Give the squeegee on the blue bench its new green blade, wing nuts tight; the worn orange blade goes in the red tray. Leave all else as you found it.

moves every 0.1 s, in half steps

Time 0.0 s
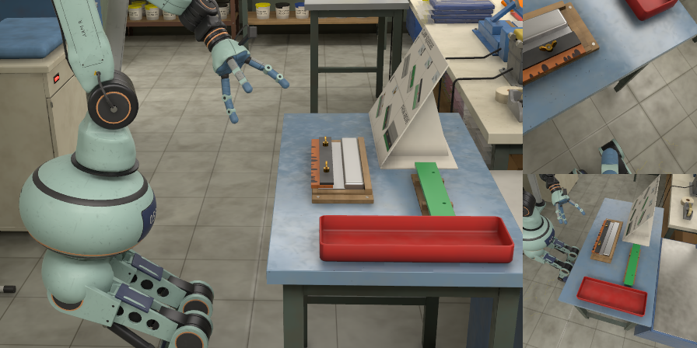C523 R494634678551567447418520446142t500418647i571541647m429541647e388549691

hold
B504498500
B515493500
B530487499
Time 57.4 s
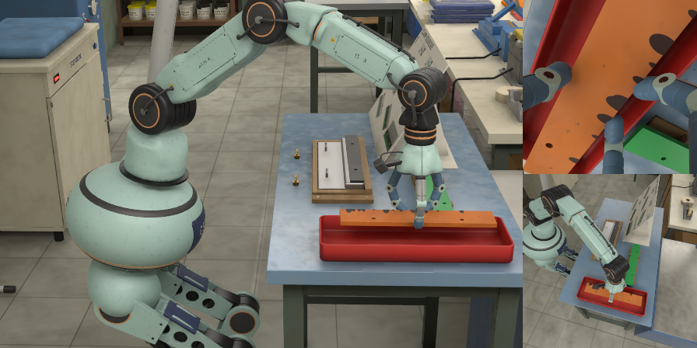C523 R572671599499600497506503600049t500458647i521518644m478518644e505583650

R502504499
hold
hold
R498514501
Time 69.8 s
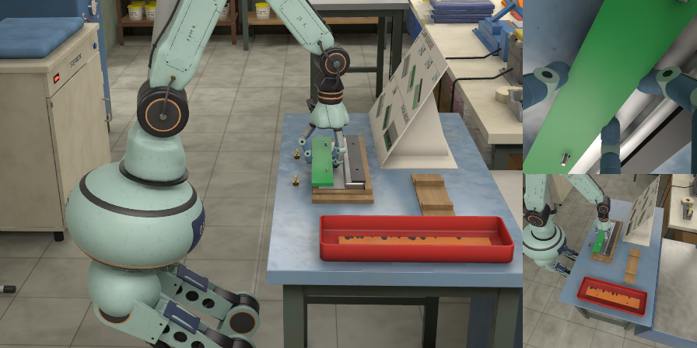C523 R537681698497600500600503494055t500456647i527516645m473516644e480555688

hold
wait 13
Rt500518496i497491499m503492499
Rt500505499i499497500m501497500
Rt500499500i501501500m499501500
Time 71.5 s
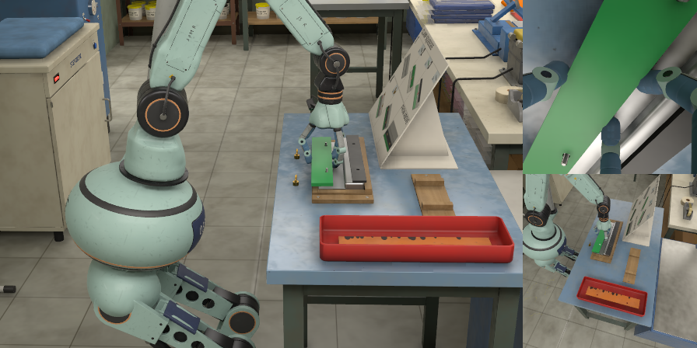C523 R537681698497600500600503494056t500455647i527517645m473516644e480555688

Rt500497500i503502500m497502500
R500508500t500496500i505503501m495502501
Rt500497500m495502501
Rm495502501
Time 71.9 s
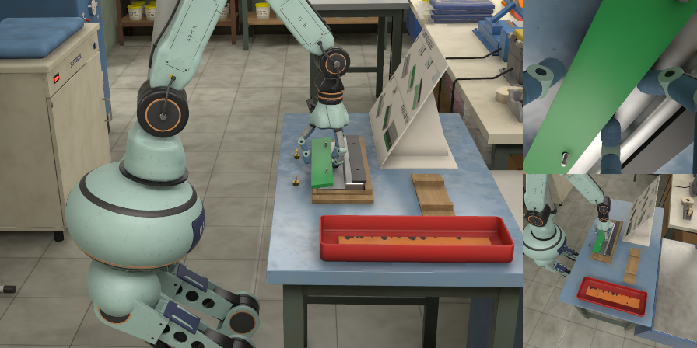C523 R537681698497600500600503494060t500451647i527517644m473517644e480555688

Rt500502500i506502502m494503502
Rt500504500i507503502m494503502
Rm493503502
Ri508503502
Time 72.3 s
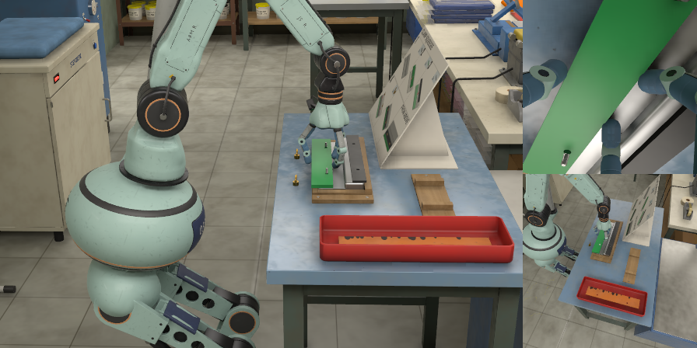C523 R537681698497600500600503494061t500454647i529518644m471518644e480555688

Ri508503502m492503502
Rt500502500i508503502
R500504500i508503502m492503502
R500494500
R500478500i507502502
R500460500i500500501m500500501
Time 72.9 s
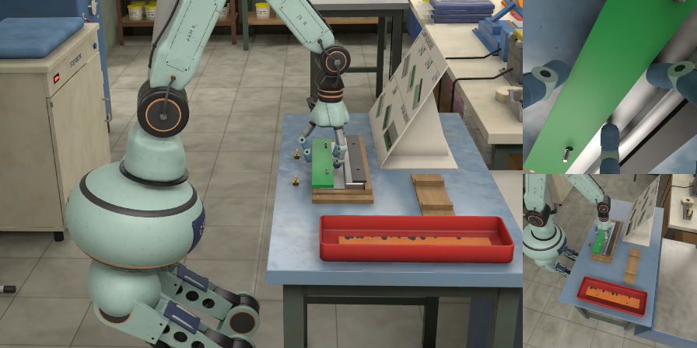C523 R537679698496600500600504494070t500455647i537521646m464521646e478554687

R500450500i501501500m499501500
R500458500m499501500
R500470500i502501500m498501500
R500484500
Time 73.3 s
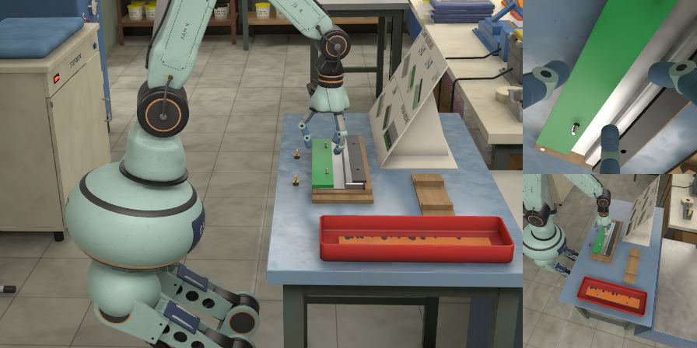C523 R537670698496600500600504494071t500455647i537522646m463522646e473552687

Rm499501501
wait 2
Rt500499500i501501501m499500500
Rt500493502i506504502m494503502
Rt500482503i517510503m483509503
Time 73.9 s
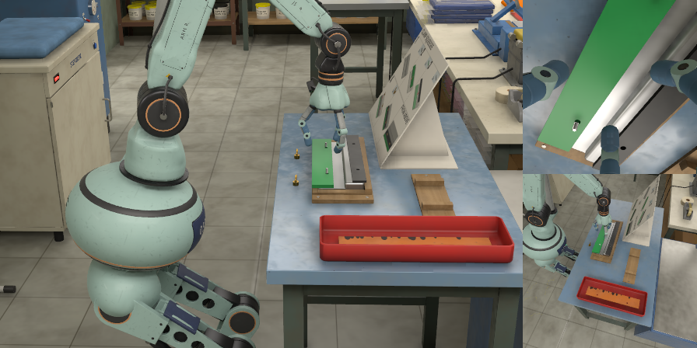C523 R537669698496600500600504494077t500453647i540523647m460523647e472552687

Rt500471501i526515501m474515501
Rt500474498i526515498m474515498
Rt500483498
Rt500489498
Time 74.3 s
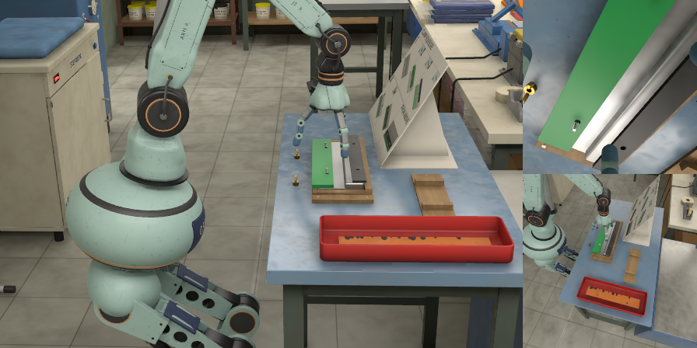C523 R537669698496600500600504494140t500423648i568540648m432539648e472552687

hold
Rt500498499
R504500500t500508500i494496500m506497500
R515498500t500513500i490494500m510494500
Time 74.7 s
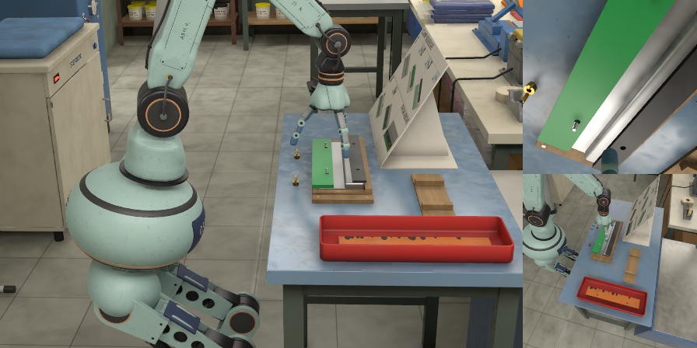C523 R537669698496600500600504494142t500420647i569540647m431540647e473552687

R532498498499500498500t500511499i490494499m509495499
R554496497t500509499i491495499m508495499
R566500496501500497500t500506500i490494500m509495500
R567510497t500505500i489494500m510494500
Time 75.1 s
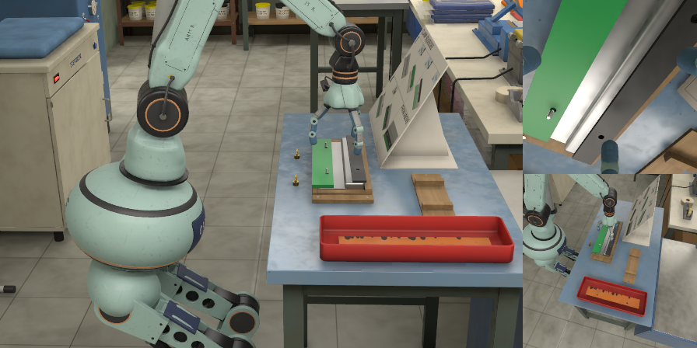C523 R547669697497600500600503494115t500433647i556532646m443533647e479555687

R556520498t500505500i489494500m510494500
R532526498499500498500t500507500i490494500m510494500
R511526499t500508500i490494500m510494500
R500516500t500508500i490494497m510494499
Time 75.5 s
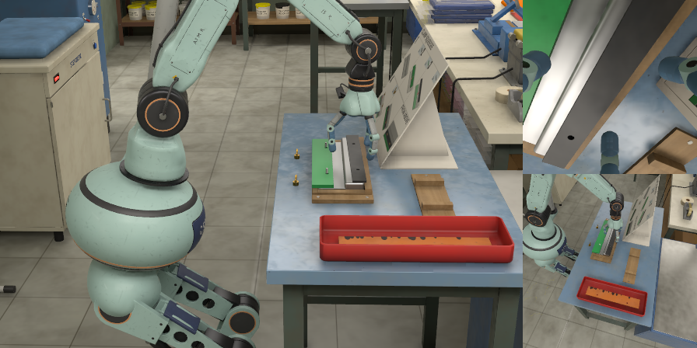C523 R555674697498600500600502494091t500441647i543525647m455526647e487559688

Rt500509500i490494493m510494495
Rt500509500i493496493m510494491
Rt500509500i495497494m506497494
Rt500511494m504498495
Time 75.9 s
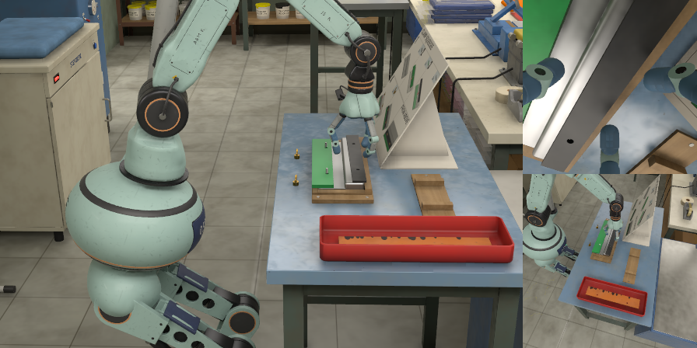C523 R555674697498600500600502494066t500452647i532519639m468519639e488559688

Rt500512490
Rt500507499i494496497m507496496
Rt500498503i500500499m500500499
R504506498500498500500t500501497
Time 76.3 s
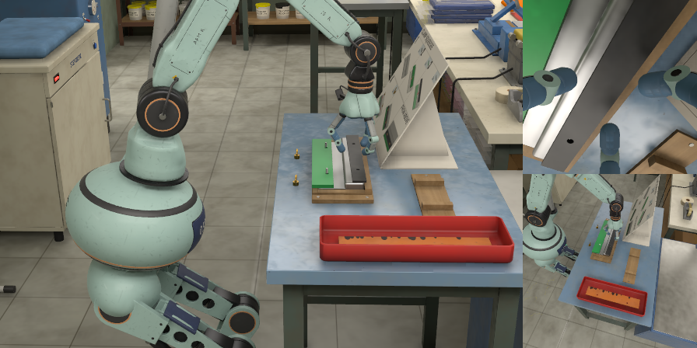C523 R555674697498600500600502494053t500462643i528516636m472516636e487559688

R507516497t500509495i493496498m506496498
R507522497500498500500t500517492i484491493m516491493
R504524498t500500498i502501501m498501501
R500518500m492505503
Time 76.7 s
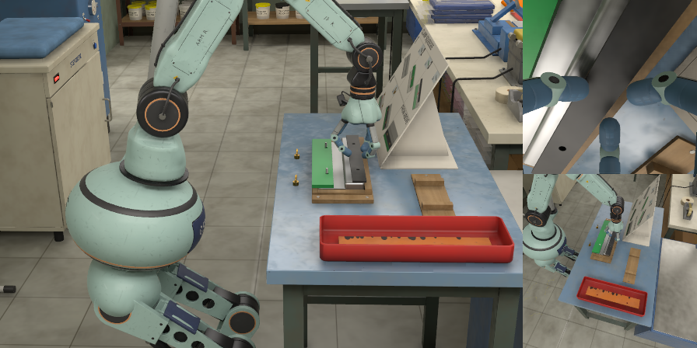C523 R556678696498600500600502496033t500473635i520512633m480512633e490561688

Rt500490502
Rt500490503
Rt500490504
Rt500495502
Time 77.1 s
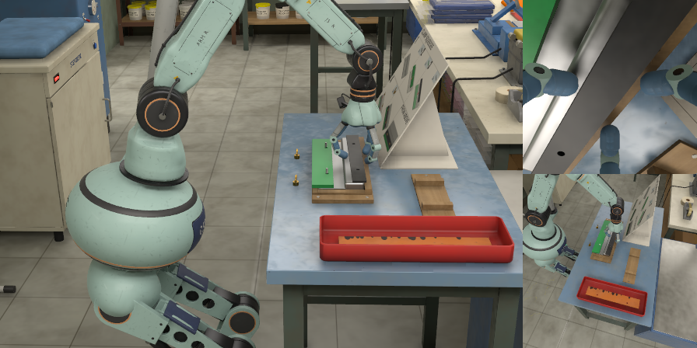C523 R556679696498600500600502496056t500463637i530517637m469518637e491561688

Rt500500501
Rt500501500
Rt500505498i494497496m506496496
R500504500t500508497i499500500m501499500
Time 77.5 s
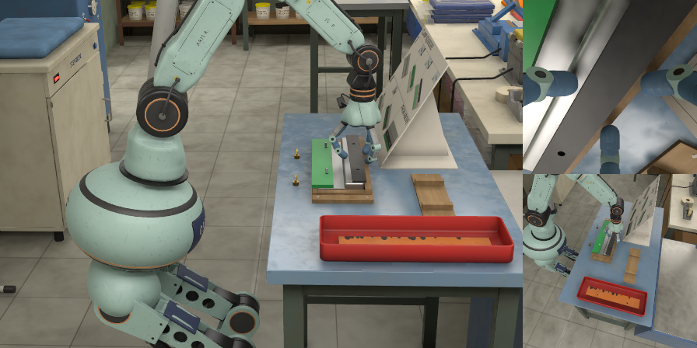C523 R556679696498600500600502496053t500465637i530517637m470517636e491561688

R500506500t500504499i497498499m504498499
R500506500t500504499i496497499m505497499
Rt500501499i495497498
R502506499t500502499i495497498m505497498
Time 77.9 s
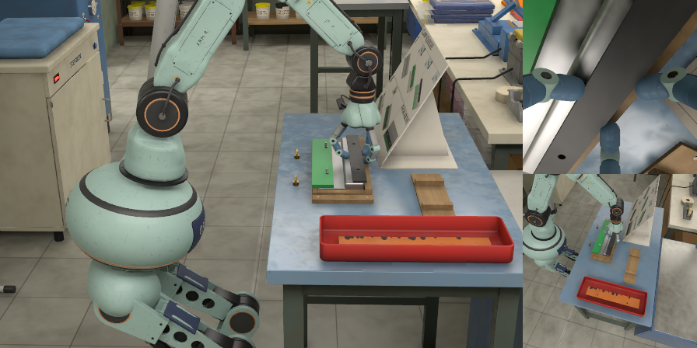C523 R556680696498600500600502496043t500470634i525515635m475515635e491561688

Rt500504497i495497494m505497494
Rt500508496i493496494m507496494
Ri494496495
hold
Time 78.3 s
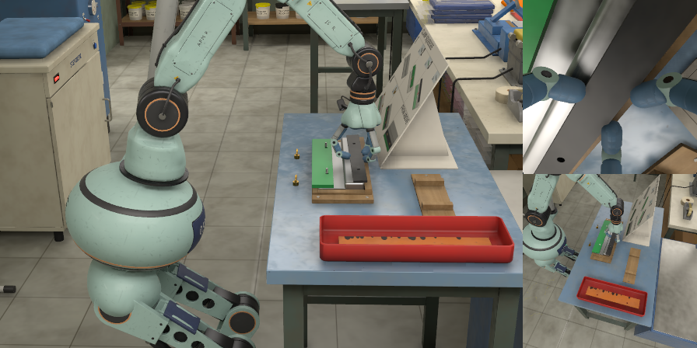C523 R556681696498600500600502496037t500471632i521514631m480514631e492562688

Ri497496498m503496498
Rt500506498
hold
R501498502
R500492500
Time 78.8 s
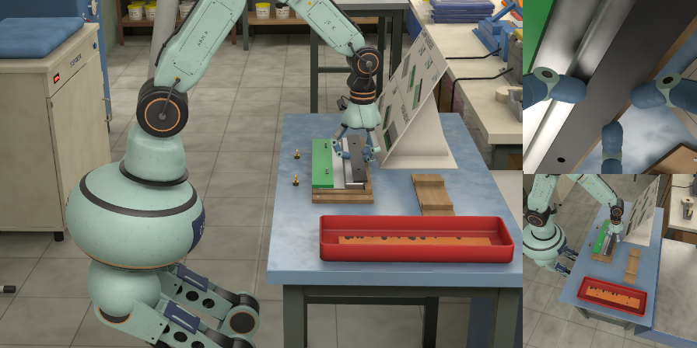C523 R556681696498600500600502496036t500471632i521514631m480514631e492562688

R498482501
R492476502t500505498i499497499m501497499
R483474501
R463482502t500506497i498497499m502497499
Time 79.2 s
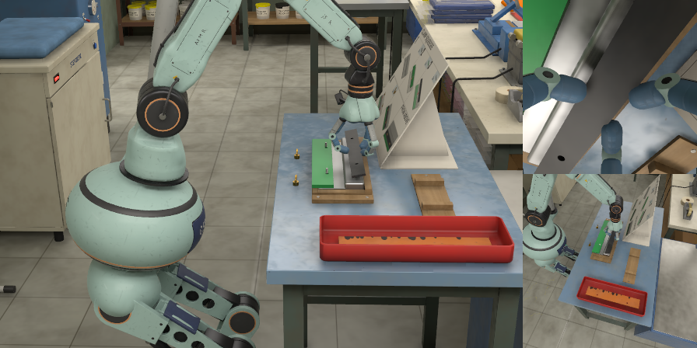C523 R554676697498600500600502496035t500471633i520513630m480513630e488559688

R449492504t500508497i496496499m504496499
R451498503501502502500
R460500503
R479500503
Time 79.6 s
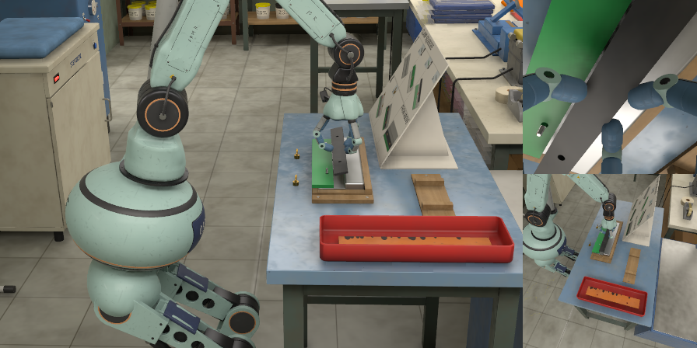C523 R544675697498600501600502495033t500472634i519513631m482513631e481556688

Rt500507497i498497499m501497499
R500500500t500506497i500498500m500498500
Rt500505497i501498500m499498500
R497500499499500503500t500504498i502499501m498499501
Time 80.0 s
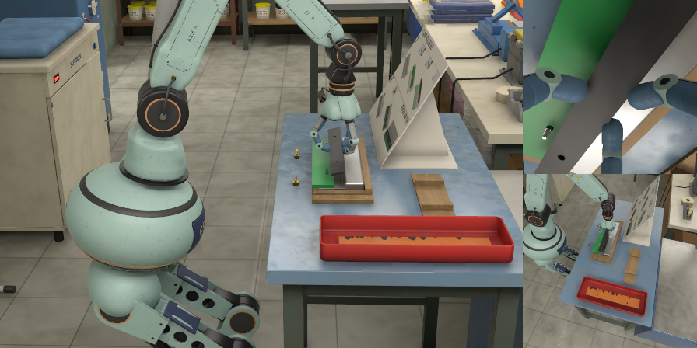C523 R544676697498600501600503495033t500472634i519513631m481513631e481555688

R487500500500500513500i502499501m498499501
R476502500501500522500t500503498m498499501
R476506500501502522500i502499500m498499500
R479512499499502518500m498499500
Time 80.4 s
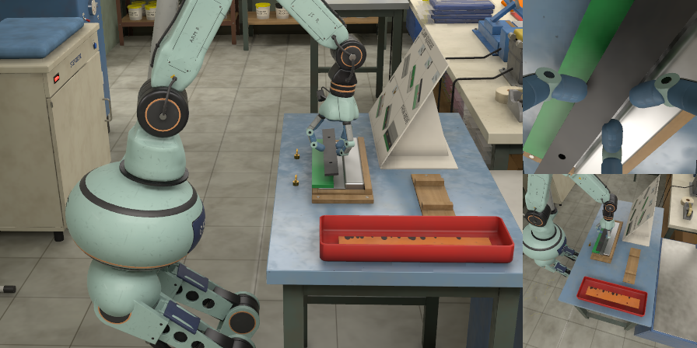C523 R539676697485599501599515494035t500472634i520514632m480514632e484557688

R488518499i502499500
R497522499500500504500t500504498i500498500m500498500
R500522500t500506497i497496498m503496498
R500518500t500507496i496495497m504495497
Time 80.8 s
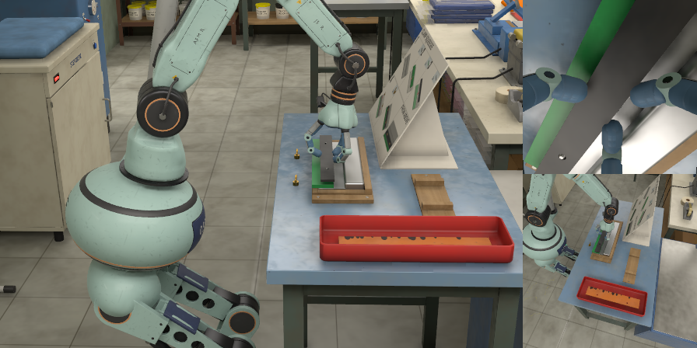C523 R538681697480598501598520494036t500472634i520514632m480514632e488559688

R500510500i496495497
Ri497496498m503496498
hold
Rt500508497i496496498m504495498
hold
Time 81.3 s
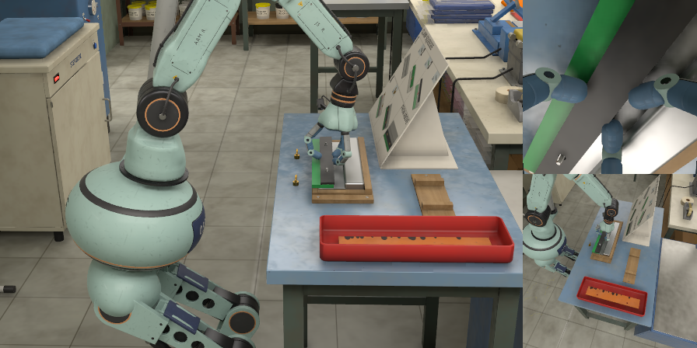C523 R538682697480598501598520494034t500472633i519513631m481513631e488560688

Rt500504498i500498500m500498500
Rt500498501i507501503m493502503
Rt500495501i511504505m489504505
Rt500494500i511504504m489504504
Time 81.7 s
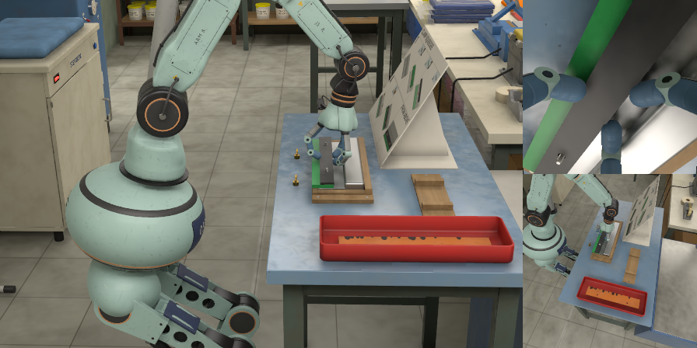C523 R538682697480598501598520494039t500470634i522514632m477514633e488560688

R500502500t500495501i511505504m490504503
Rt500498501i509504503m493504502
Ri507504503m494504502
Ri505504502
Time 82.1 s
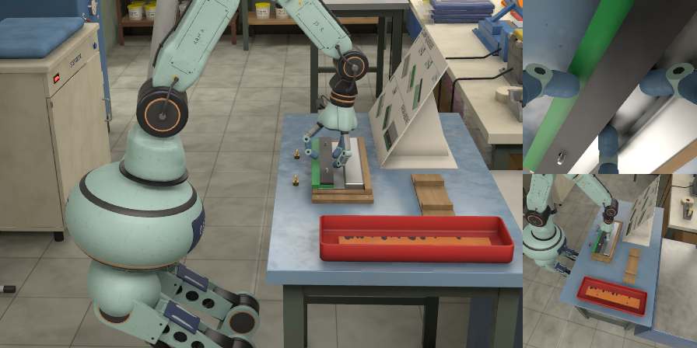C523 R538681697481598501598519494054t500466635i532516636m469516636e488559688

R503502501500500500500i503504501m498504501
R503500501
R502498499i501504500
R502496499i500503500m501503500
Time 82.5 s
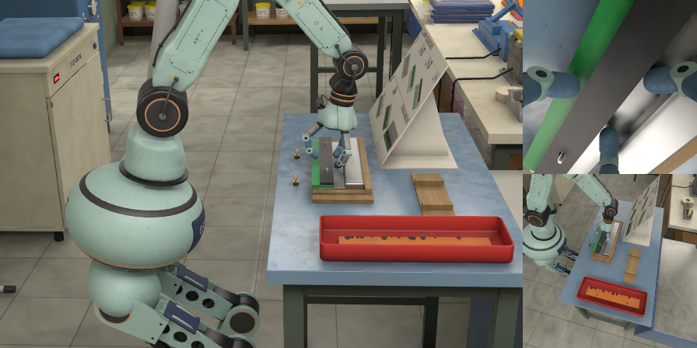C523 R538681697481598501598519494058t500466635i534518637m467519636e488559688

R500496500i498502500m501501500
R500490500m502500500
R500478500i497498499m502498499
R496468506499500498500m502498499
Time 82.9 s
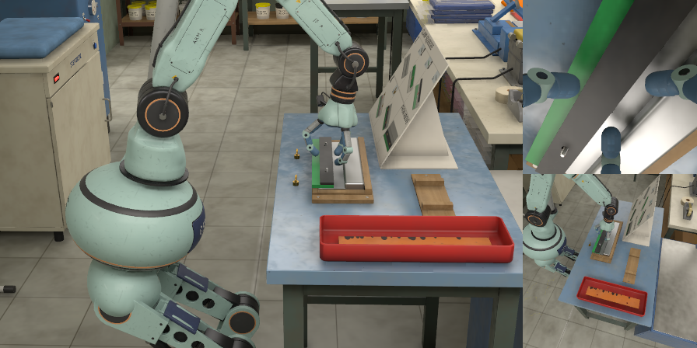C523 R538679697481598501598519494056t500466635i532520636m469519636e486558688

R476470529499500494500i498497499
R455480554500500487500m501499500
R439490573501500482500
R431500583500498480500
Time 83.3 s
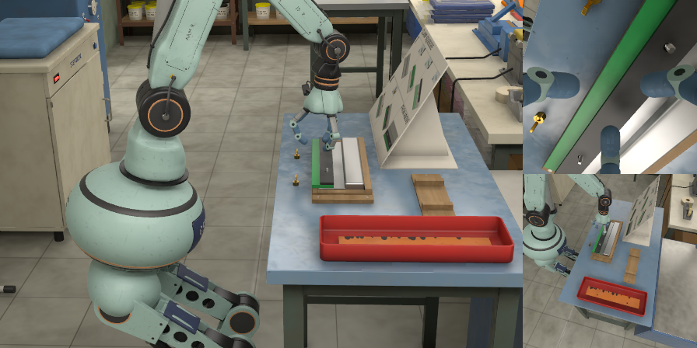C523 R530674708490599500599510494053t500466635i530517636m470518636e475553689

R437514573499498483500
R450524559500500487500
R473532532
R492532511
